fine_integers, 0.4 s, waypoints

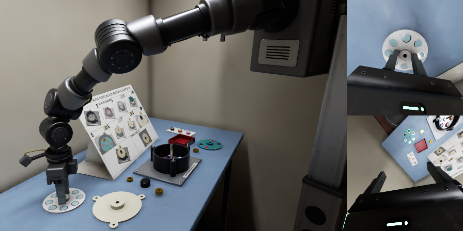R 456 -22 488, 0 0 -100, 0 100 0, 110. L 384 706 20, 1 0 -100, 87 -50 1, 37. Base. Camera -319 885 479, 72 -63 -29, -65 -76 2
45628,-2161,48847,-9,31415,1,11000,38362,70639,2010,27164,15691,50,3726,0,0,0

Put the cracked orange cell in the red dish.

45640,-2159,48834,-22,31415,7,11000,38385,70582,2510,27164,15690,28,4082,-6,3,2
